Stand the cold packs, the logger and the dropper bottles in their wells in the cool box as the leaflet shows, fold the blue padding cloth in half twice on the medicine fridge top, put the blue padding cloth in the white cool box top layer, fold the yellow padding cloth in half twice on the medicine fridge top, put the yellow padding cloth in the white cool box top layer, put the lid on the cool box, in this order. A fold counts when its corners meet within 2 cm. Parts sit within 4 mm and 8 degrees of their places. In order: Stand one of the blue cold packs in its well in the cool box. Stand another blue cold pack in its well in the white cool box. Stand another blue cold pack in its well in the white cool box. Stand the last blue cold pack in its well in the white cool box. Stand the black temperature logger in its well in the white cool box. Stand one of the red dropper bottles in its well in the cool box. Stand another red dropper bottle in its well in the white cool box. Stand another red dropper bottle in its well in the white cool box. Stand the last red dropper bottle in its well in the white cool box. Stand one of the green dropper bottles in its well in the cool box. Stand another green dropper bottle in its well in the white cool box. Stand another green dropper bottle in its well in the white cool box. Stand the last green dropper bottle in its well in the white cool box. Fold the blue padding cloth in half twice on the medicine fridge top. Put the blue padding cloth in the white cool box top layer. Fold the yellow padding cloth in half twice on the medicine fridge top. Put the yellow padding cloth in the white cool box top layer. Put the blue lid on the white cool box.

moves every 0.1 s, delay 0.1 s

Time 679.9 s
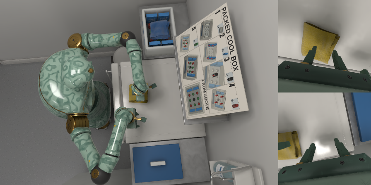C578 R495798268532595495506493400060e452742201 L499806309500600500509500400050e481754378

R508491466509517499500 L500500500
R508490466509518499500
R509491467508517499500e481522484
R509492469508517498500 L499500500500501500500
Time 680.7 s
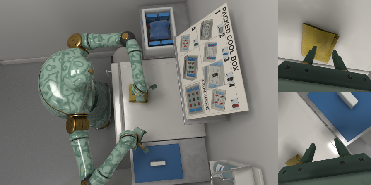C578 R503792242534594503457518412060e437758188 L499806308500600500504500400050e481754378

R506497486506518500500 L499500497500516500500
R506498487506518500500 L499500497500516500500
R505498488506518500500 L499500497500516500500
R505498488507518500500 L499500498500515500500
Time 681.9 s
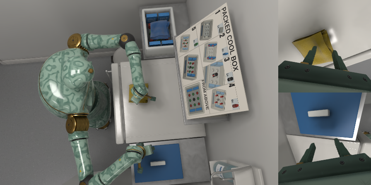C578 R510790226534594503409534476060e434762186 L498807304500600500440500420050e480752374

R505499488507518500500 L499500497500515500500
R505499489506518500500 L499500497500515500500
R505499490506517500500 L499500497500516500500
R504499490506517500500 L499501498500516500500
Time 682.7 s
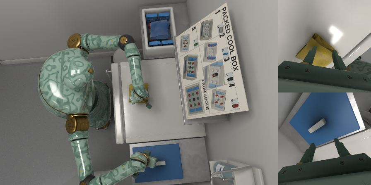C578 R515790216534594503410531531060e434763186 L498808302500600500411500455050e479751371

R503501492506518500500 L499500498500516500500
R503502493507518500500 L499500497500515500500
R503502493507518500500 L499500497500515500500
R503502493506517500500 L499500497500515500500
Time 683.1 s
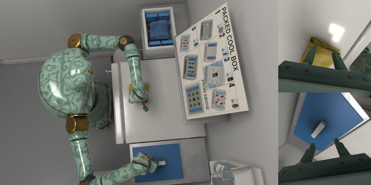C578 R517791213534594503422526557060e434763186 L498808301500600501403500477050e479751370

R503502493506517500500 L499500498500514500500
R503502493506518500500 L499500498500512501500
R502502493506518500500 L499500499499509501500
R503502493506518500500 L499500499499506500500
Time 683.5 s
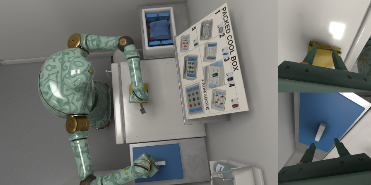C578 R518792210534594503439519577060e435764186 L498808300500600501400500497050e479750369

R503501493507518500500
R503501493507518500500
R502502493506518500500
R502502494506517500500
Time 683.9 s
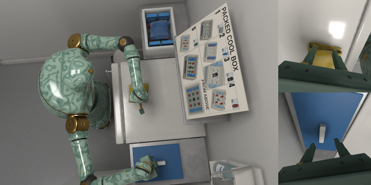C578 R520793207534594503462511592060e435765186 L498809299500600500400500503050e479750369

R502501494506516500500
R502501495505514500500
R502501496503510500500
R501500498502506500500
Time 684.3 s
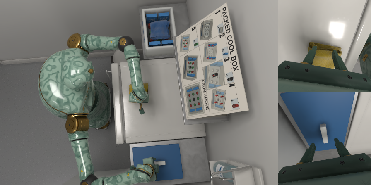C578 R521794205534594503485502599060e435765186 L498809299500600500400500503050e479750369

R500500499501503500500
hold
hold
R499499500500500500500
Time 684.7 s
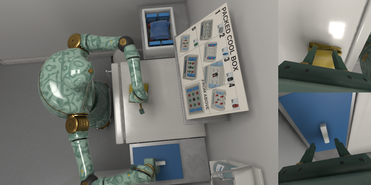C578 R521794204534594503491500600060e435765186 L498809299500600500400500503050e479750369

L499500501500500500513
L499502500
L499504500500500501500
L499506500500500502500
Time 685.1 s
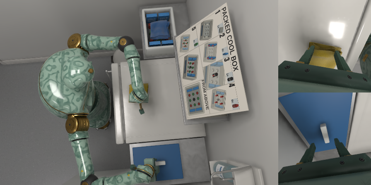C578 R521794204534594503491500600060e435765186 L498809299500600500400500502063e479751369

L499508501500500503500
L499508500
L499507500500500502500
L499505500
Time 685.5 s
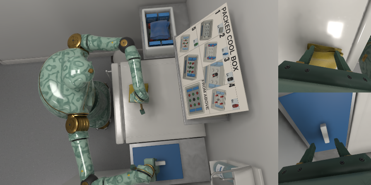C578 R521794204534594503491500600060e435765186 L497813299496600500400496503063e480753369

L499503501501499501500
hold
L500500500500500500500
hold
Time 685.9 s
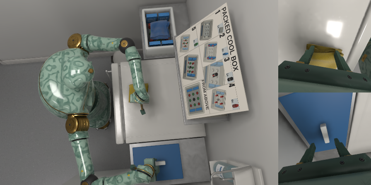C578 R521794204534594503491500600060e435765186 L497814300495600501400495502063e480754368

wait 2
L499500500
L499501500
L499502500
L499502500
L499502500
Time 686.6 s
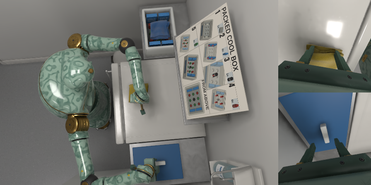C578 R521794204534594503491500600060e435765186 L497814299495600500400495502063e480754368

L499502501
hold
L500501500
L500502500
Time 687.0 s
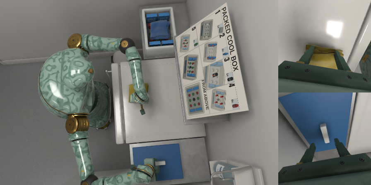C578 R521794204534594503491500600060e435765186 L497815300495600501400495502063e480755368

L499502500
L499502500
L499502500500500500503
hold
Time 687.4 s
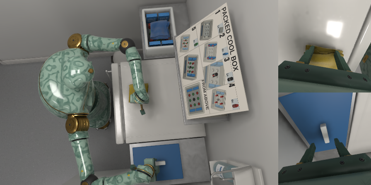C578 R521794204534594503491500600060e435765186 L497816299495600500400495502063e480755368

L499500500500500500506
L499500500
L500501501
hold
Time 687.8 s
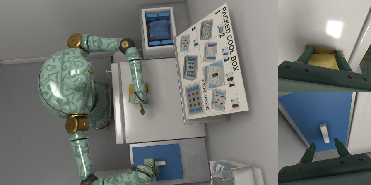C578 R521794204534594503491500600060e435765186 L497817299495600501400495502068e480756368

L499501500500500500504
L499501500
hold
hold
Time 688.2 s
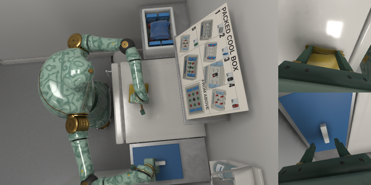C578 R521794204534594503491500600060e435765186 L497817300495600501400495502072e480756368

L499501500
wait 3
L499497500500500501500
L499495500499500502500
L499494500
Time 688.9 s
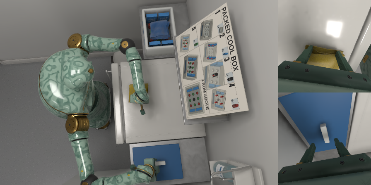C578 R521794204534594503491500600060e435765186 L497817300494600501400494502072e480756368

L499494500
hold
hold
L500499501500500500492
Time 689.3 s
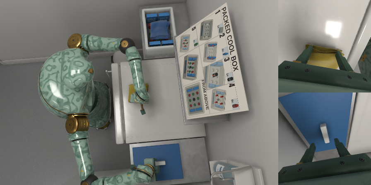C578 R521794204534594503491500600060e435765186 L497815299493600500400493502072e480755368

hold
L499499500500500500492
L499499500500500500492
hold
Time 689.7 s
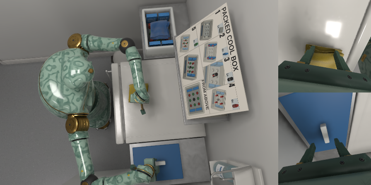C578 R521794204534594503491500600060e435765186 L497815300493600500400493502056e480755368

hold
L499500500
L499501500
L499503500
L500505501
L500505501
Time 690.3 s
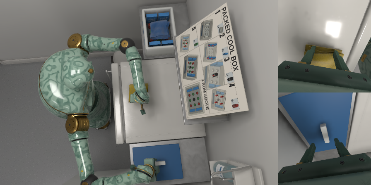C578 R521794204534594503491500600060e435765186 L497816300493600500400493502056e480755368

L499503500
L499501500
hold
hold
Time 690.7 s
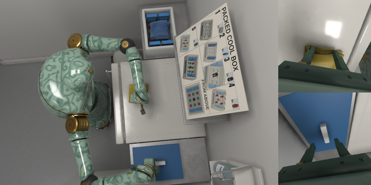C578 R521794204534594503491500600060e435765186 L497817300493600500400493502056e481756368

L499501500
L499502500
L499503500
L499503500
hold
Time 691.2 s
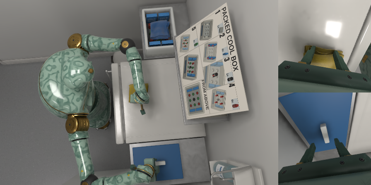C578 R521794204534594503491500600060e435765186 L497818300493600500400493502056e481756368

L499503500
hold
L499503500
L499504500
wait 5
L499504500
hold
L499504500500500501505
hold
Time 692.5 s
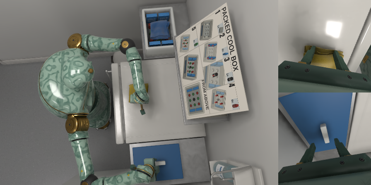C578 R521794204534594503491500600060e435765186 L497818300494600500400494502056e481757368

hold
hold
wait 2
L500504500500500501504
hold
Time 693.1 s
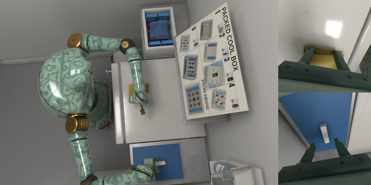C578 R521794204534594503491500600060e435765186 L497818300493600500400493502060e481757368

hold
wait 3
L500504500499500500505
hold
hold
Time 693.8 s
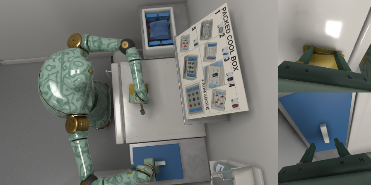C578 R521794204534594503491500600060e435765186 L496818300493600500400493501066e481757368

hold
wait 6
L500505500500500501506
hold
L501504501
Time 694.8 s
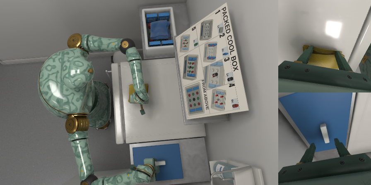C578 R521794204534594503491500600060e435765186 L496818299493600500400493501069e481757368

hold
hold
hold
L501504500500500500505
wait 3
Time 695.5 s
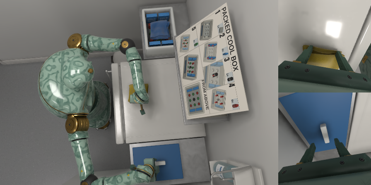C578 R521794204534594503491500600060e435765186 L496818300493600500400493501072e481757368

hold
hold
L501505500500501501506
hold
hold
L500504501
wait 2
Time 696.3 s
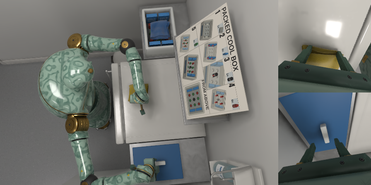C578 R521794204534594503491500600060e435765186 L496818300493600500400493502077e481757368

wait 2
L501498500500500500500
L501496500
L501491501499499500497
L500486502499499499500
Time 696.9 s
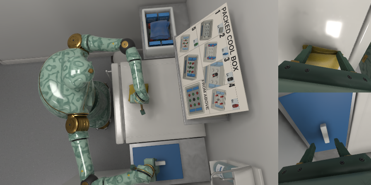C578 R521794204534594503491500600060e435765186 L497817300493600500400493502078e480756368

L501484505500499499490
L502487509500499499500
L503491513500499498497
L502495516500499498500
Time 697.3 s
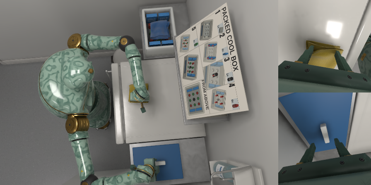C578 R521794204534594503491500600060e435765186 L498811302495600499400495500064e480752371

L502497517500499498500
L503498517500499498500
L503498516500498498500
L502498514
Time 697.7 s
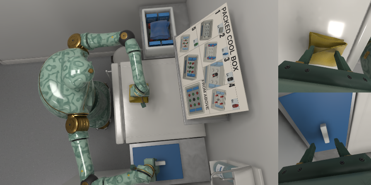C578 R521794204534594503491500600060e435765186 L499810309498600499400498499064e480751378

L501498510
L501499506
L500499503500500499500
hold
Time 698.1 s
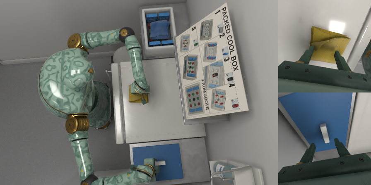C578 R521794204534594503491500600060e435765186 L499809313499600499400499497064e480750382

hold
hold
L500497502501498500500
L501494504501496500492
L502493508501492500500
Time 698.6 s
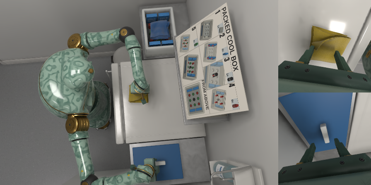C578 R521794204534594503491500600060e435765186 L499809313500600500400500497064e480750383

L503495511500489500492
L504497512500490500500
L504498511500492500492
L503500510501490500500
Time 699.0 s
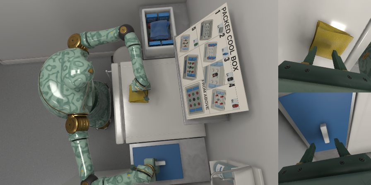C578 R521794204534594503491500600060e435765186 L501807317500600500401500484048e479748386

L503503510501488500492
L502507507500492500500
L502511503500497500492
L501513499
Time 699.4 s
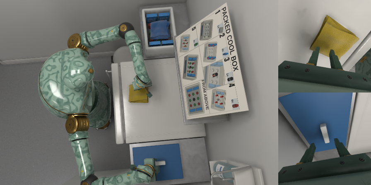C578 R521794204534594503491500600060e435765186 L502808321500600500405500470032e479749389

L501513497500500500492
L503509493
L504504489500500500493
L505501486
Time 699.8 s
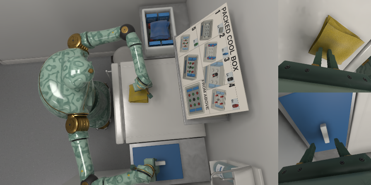C578 R521794204534594503491500600060e435765186 L503813320499600501405499470016e480753387

L505500485
L505500485
L505500486
L506500486
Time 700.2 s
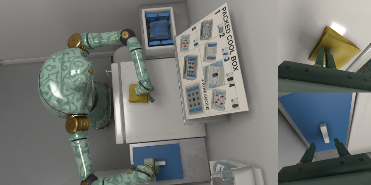C578 R521794204534594503491500600060e435765186 L506814314499600501405499470008e481753380

L506500486499500499503
L505499485499500499503
L505498486500501500497
L504494489500502500500
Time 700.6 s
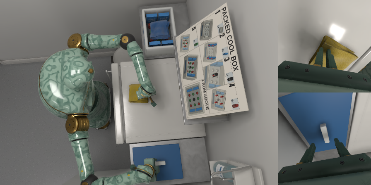C578 R521794204534594503491500600060e435765186 L508814309500600500405500470011e481754374

L503490491500503500500
L501486493499503500500
L500485496499504500500
L496487500500506499500
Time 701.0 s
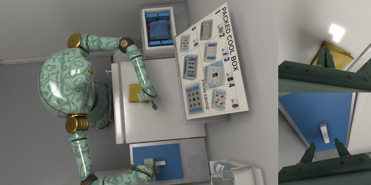C578 R521794204534594503491500600060e435765186 L510811304499600501404499473003e480753368

L492491505500508499517
L489495509500508500500
L489497511500507500522
L488499511500507500500
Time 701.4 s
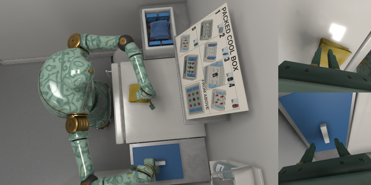C578 R521794204534594503491500600060e435765186 L507806305500600500401500483020e479749371

L488499510500507500524
L489499510500506501500
L490499509500506501500
L493499506
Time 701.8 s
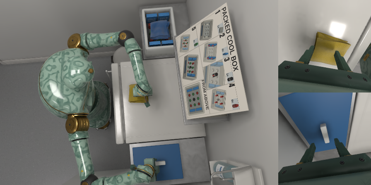C578 R521794204534594503491500600060e435765186 L503806309500600500400500493064e479748377

L495499504501503500500
hold
hold
hold
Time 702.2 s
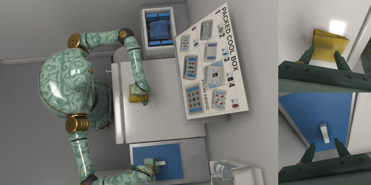C578 R521794204534594503491500600060e435765186 L501806311500600501400500498064e479748379

L500500499500504501496
L500500498500508501492
L501500497500513501493
L502500497501516501492
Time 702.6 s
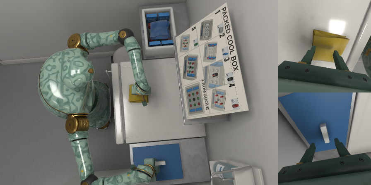C578 R521794204534594503491500600060e435765186 L501806311499600501400499503056e479748378

L503501496501518501493
L503501496501518501492
L503501496501518502500
L503500496501517502493
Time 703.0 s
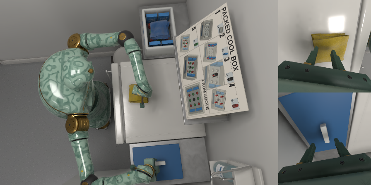C578 R521794204534594503491500600060e435765186 L502807309498600503404497528040e479747375

L503500496500517502500
L502501496500518501493
L502501497501518501500
L503501497501518501500
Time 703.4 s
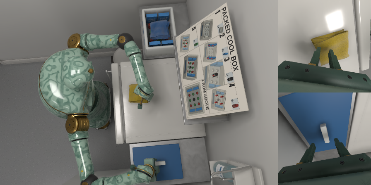C578 R521794204534594503491500600060e435765186 L504807308496600504413494549026e478747371

L503501496501518502500
L503501496501518502500
L503500496500517501500
L503500496500517501500
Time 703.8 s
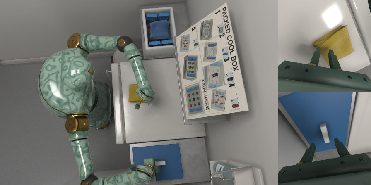C578 R521794204534594503491500600060e435765186 L505808306495600507431491572026e478748367

L503500497501518501500
L502501496501518501500
L503501497501517501500
L503502497501517501500
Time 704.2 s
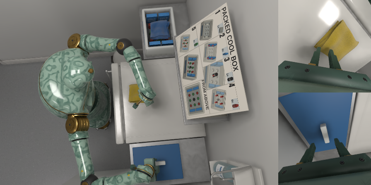C578 R521794204534594503491500600060e435765186 L507808304496599509452490587026e477748363

L502505498500512501500
L501508498500507501500
L500508499
L499506500
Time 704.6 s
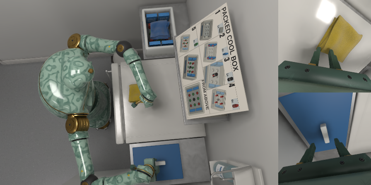C578 R521794204534594503491500600060e435765186 L508810303496599511469488594026e477749361

L499503501
L500501501
L500500500
hold
